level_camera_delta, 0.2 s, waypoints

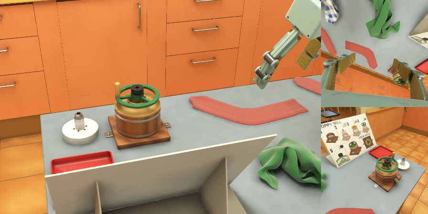R 312 465 907, -18 92 34, -82 5 -58, 147. Camera 706, 0 53 85, 100 -1 0

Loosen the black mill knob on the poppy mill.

R443495512492491504470
